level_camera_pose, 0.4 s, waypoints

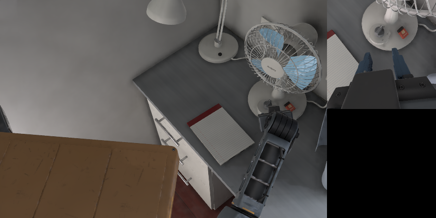R 220 981 602, 10 76 64, 99 -13 0, 46. Camera 1092, -12 82 56, 99 15 0
R555745401510576564599487500046

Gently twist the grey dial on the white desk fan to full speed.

R556748405505565576600500493046
